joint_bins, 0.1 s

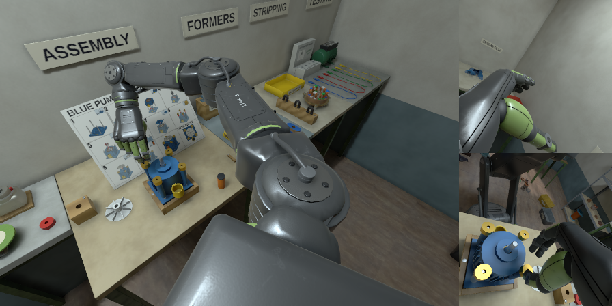R joints 92 51 -99 60 130 -104 -118, 466 -347 1003, -4 5 -100, -63 78 6, 31, tips 15 23 124, 24 70 125, 6 69 125, -10 40 66, -21 39 59. L joints 14 109 26 137 43 -73 150, 435 337 1410, 95 -26 -16, -30 -91 -29, 96, tips 15 12 123, 21 -106 124, 4 -106 125, -13 -107 122, -28 -104 102. Torso joints 460. Base. Head -65 45. Camera 58 -72 1431, 30 -64 -71, -90 -43 0

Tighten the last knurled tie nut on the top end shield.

132 151 128 154 129 151 159 84 128 128 128 128 128 128 128 128 128 128 128 128 128 128 128 128 128 128 128 128 128 128 255 128 128 128 128 128 128 128 128 128 128 128 128 128 128 128 128 128 128 128 128 128
